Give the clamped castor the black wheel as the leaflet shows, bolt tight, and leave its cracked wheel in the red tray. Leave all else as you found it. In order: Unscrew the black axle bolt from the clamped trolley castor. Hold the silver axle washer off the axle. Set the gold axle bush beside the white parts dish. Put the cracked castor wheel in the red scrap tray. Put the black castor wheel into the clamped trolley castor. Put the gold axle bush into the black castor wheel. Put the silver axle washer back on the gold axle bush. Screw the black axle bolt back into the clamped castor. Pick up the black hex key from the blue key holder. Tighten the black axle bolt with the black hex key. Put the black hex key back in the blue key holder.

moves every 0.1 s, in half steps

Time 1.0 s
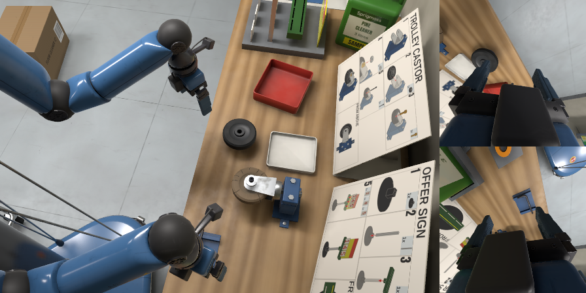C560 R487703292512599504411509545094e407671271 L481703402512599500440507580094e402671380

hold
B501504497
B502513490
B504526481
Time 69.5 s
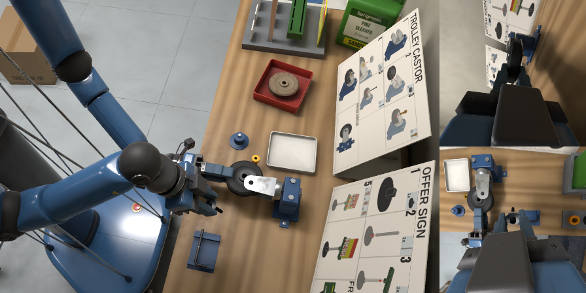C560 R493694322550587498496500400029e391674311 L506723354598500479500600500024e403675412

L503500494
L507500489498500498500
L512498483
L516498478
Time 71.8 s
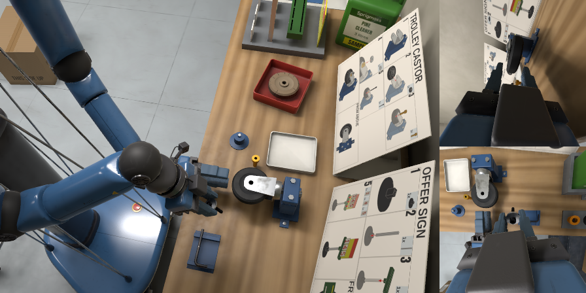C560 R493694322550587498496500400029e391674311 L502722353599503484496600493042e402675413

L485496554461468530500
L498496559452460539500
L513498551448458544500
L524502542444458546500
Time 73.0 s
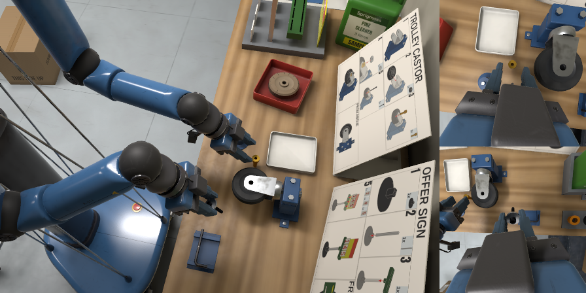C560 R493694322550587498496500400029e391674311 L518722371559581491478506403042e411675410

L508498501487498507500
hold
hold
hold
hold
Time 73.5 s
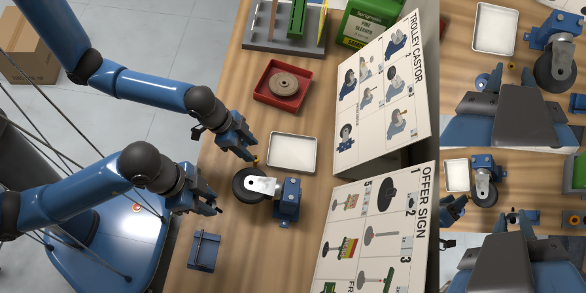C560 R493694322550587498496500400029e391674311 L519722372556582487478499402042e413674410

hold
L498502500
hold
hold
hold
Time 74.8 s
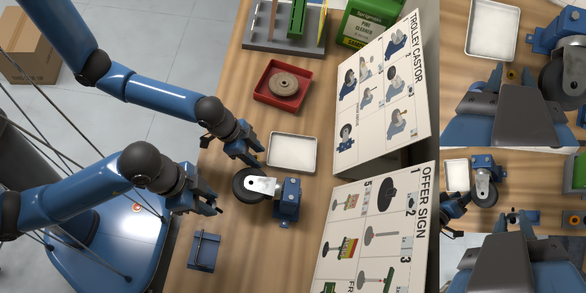C560 R493694322550587498496500400029e391674311 L525731370556582488479500402042e418673407

L502502500
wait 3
L500500500500500500460
L500500500500500500460
L500500500500500500460
hold
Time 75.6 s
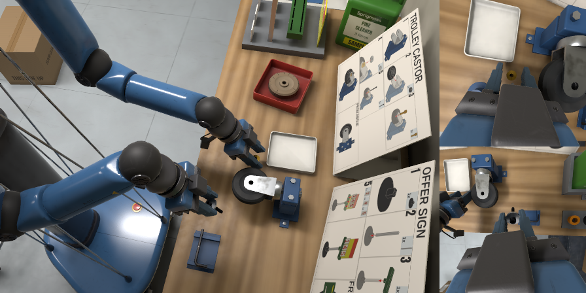C560 R493694322550587498496500400029e391674311 L525731370556582488479500402040e418673407

L498500500500500500460
hold
hold
L500500500
L500494500
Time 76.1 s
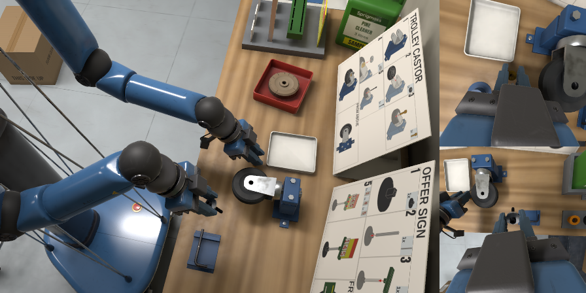C560 R493694322550587498496500400029e391674311 L525731370556582488479500402021e418673407

L500488500
L500470496
L497450488
L494432477
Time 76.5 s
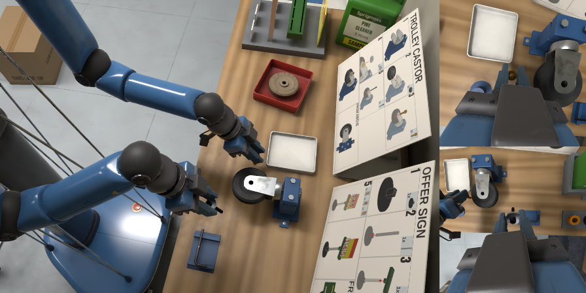C560 R493694322550587498496500400029e391674311 L525725369556582488479500402021e418673407

L492418463
L491414449
L487418437
L487434431
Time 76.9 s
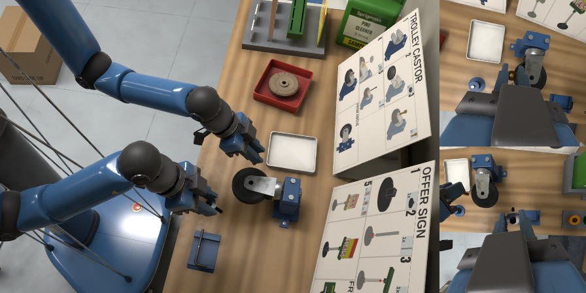C560 R493694322550587498496500400029e391674311 L522707359556582488479500402021e420673404

L487460433
L490486445
L492510463
L496520480
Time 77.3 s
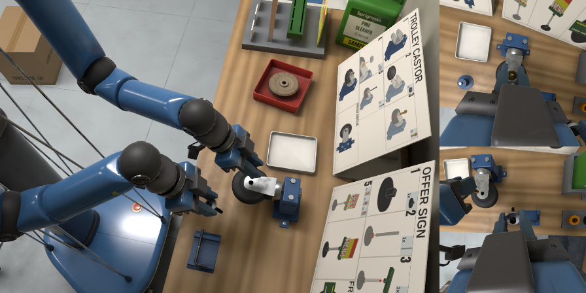C560 R493694322550587498496500400029e391674311 L520703347556582488479500402021e423671399

L497518492
L498510498
hold
hold
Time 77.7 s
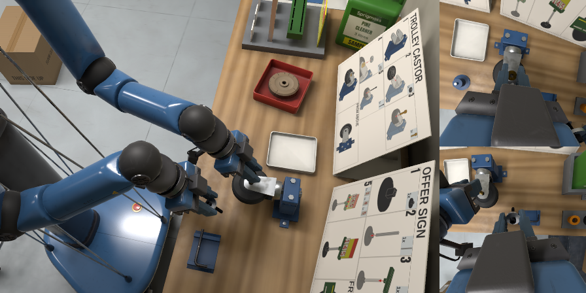C560 R493694322550587498496500400029e391674311 L520705346556582488479500402021e423671399

hold
hold
hold
L500498500
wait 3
L500502502
L500504502
L498510502
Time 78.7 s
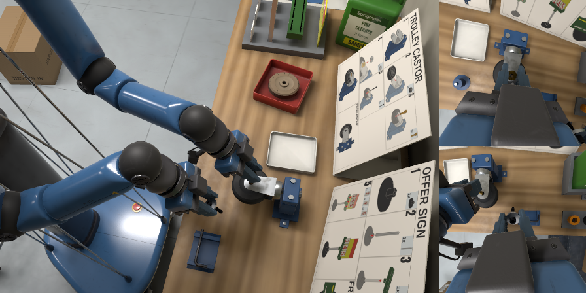C560 R493694322550587498496500400029e391674311 L520706346556582488479500402021e423671399

L498516502
L498522500498500500500
L500524500
L500526500
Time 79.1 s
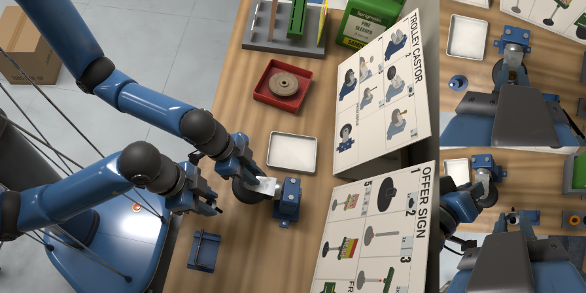C560 R493694322550587498496500400029e391674311 L520710346556582487479499402021e422672400

L500528500
L500522500
L500514500
hold
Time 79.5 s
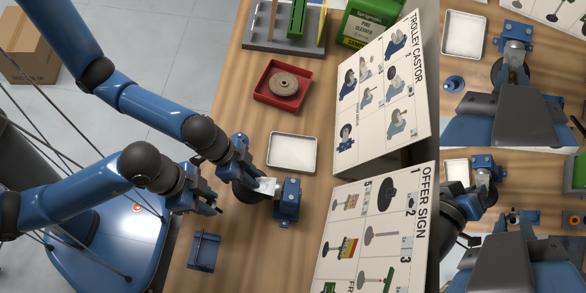C560 R493694322550587498496500400029e391674311 L520715346556582487479499402021e422672400

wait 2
L498500500500500500540
L498500500500500500540
L500500500500500500540
L500498500500500500540
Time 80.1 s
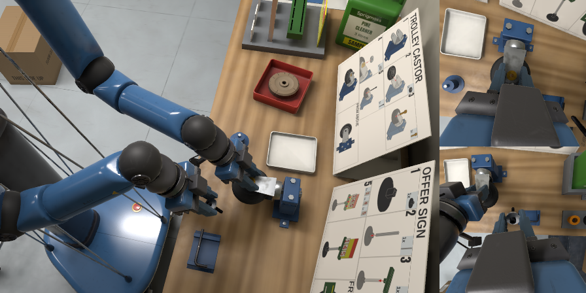C560 R493694322550587498496500400029e391674311 L520716346556582487479499402039e422672400

L500498500500500500531
hold
hold
hold
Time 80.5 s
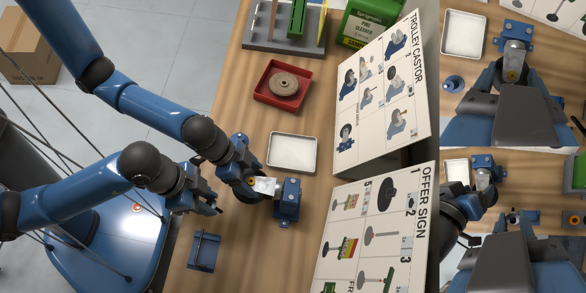C560 R493694322550587498496500400029e391674311 L520716346556582487479499402070e422672400

L496496500
L492490503
R505500506500498502500 L487484507502506500500
R514500515498494504500 L481478512502518500500
